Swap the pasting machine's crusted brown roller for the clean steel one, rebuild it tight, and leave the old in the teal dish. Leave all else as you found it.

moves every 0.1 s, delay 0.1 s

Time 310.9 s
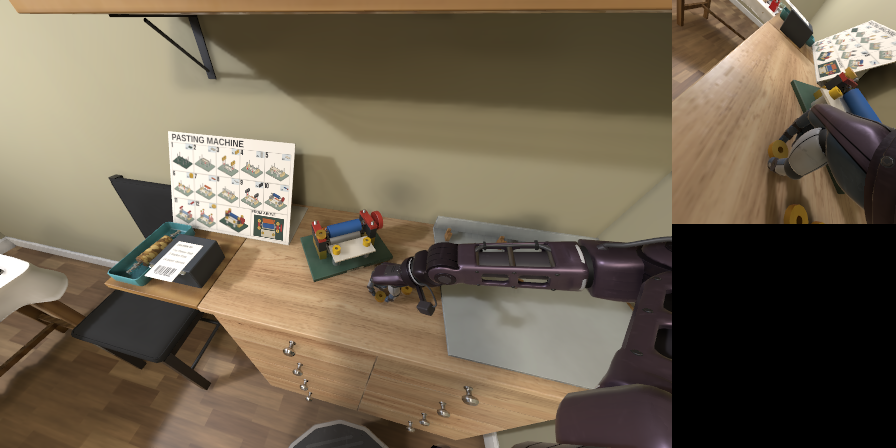C543 R525629325500600500411500547012t513522604i513556605m505537562r492534555l483533549e599556288

Rm500500497r500500498l500500498
Rt502520494i503481493m500500497r500500498l501500498
Rr500500498
Rm500500497r500500498l500500498
Rr500500498l500500498
R499497499
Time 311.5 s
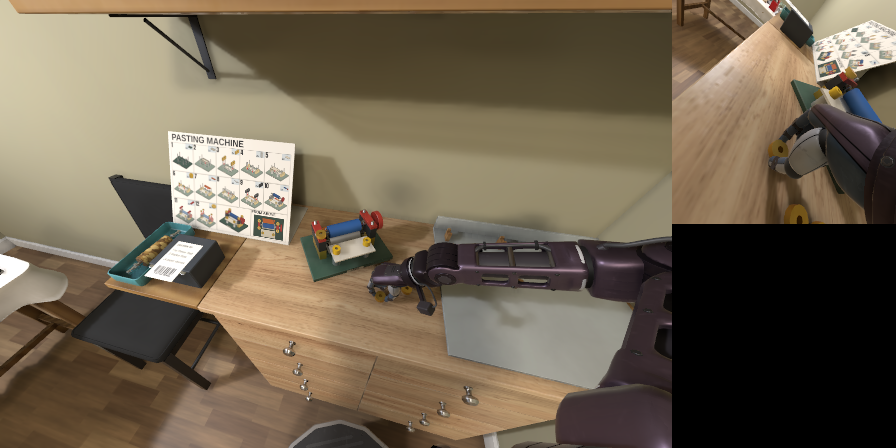C543 R525629325500600500412500547010t513523604i514555605m506537557r492534551l483533546e599556288

R499493499m500500498r500501498l500501498
R499484499
R499473499
R499462500m500501498r500501499l500501499
R498453501
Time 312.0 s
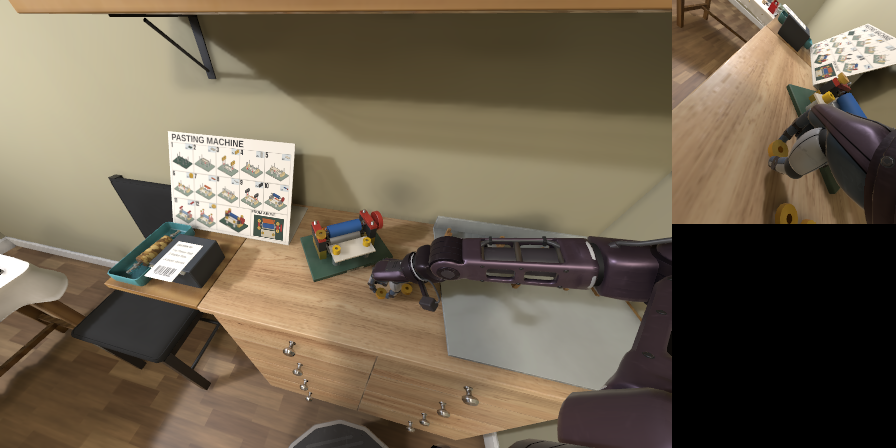C543 R525623325500600500412500547010t513523604i514555605m506537554r492535548l482534544e600554286

R494450504e500481497
R488454509499498500500
R481463518499494499500t503519493r500501499
R475475525500488499500
R469486532500483500500
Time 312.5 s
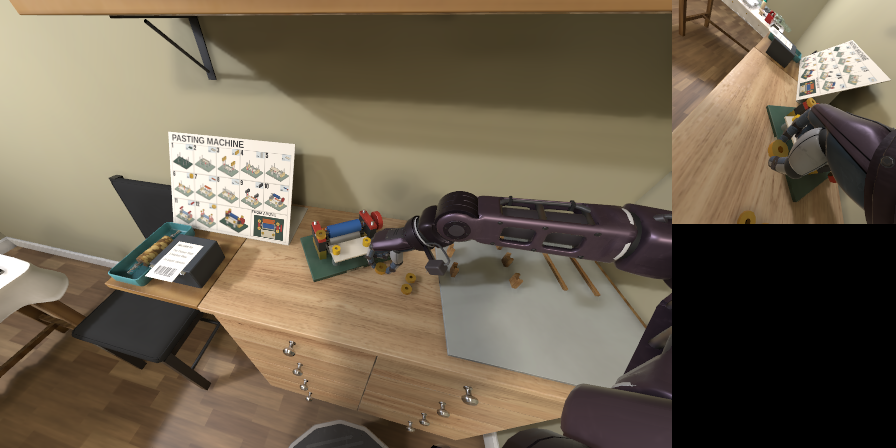C543 R521601329500600500410501544011t513523604i514555605m506538552r492536547l482535543e598545288

R464494536500482501500
R461498539500482501500
R460500540501482500500e451504539
R460501540501482500500
R460500540501482500500
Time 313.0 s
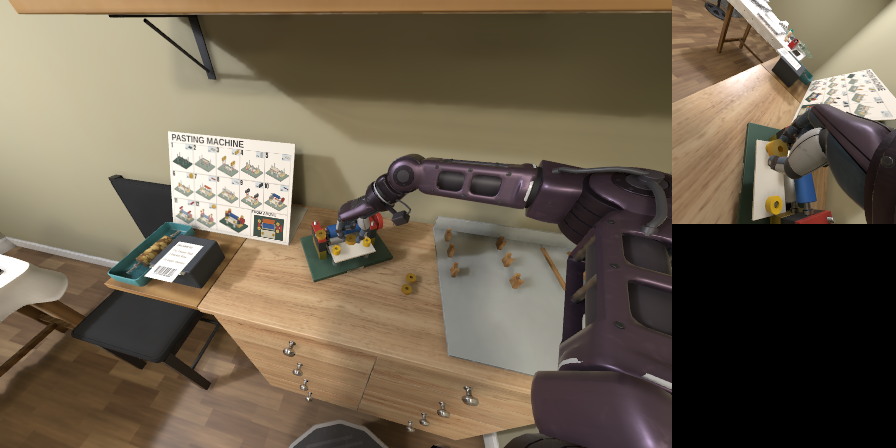C543 R504597346501600499401501515011t514523604i514555605m506538552r492536547l482535543e579544306

R463500537501483500500
R466500533501484500500
R472502527501487500500
R478505521501490500500
R486507513501494500500
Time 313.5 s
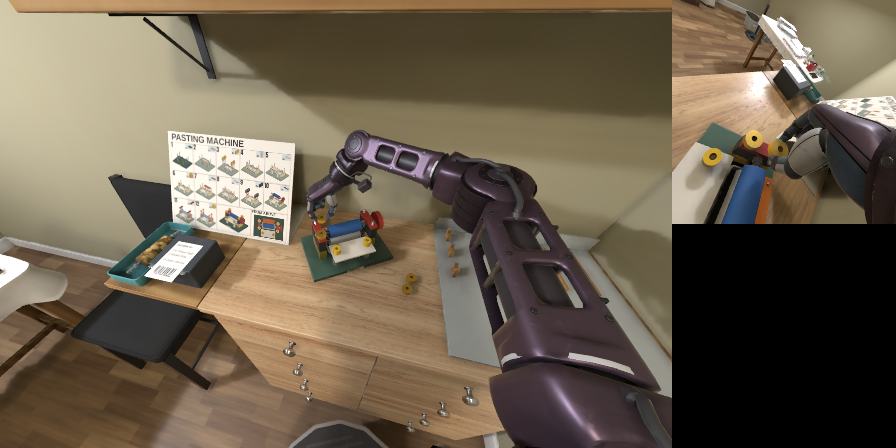C543 R486597364500600499401500486011t514523604i514555605m506538552r492536547l482535543e550550319

R493508506
R498506502
hold
hold
hold
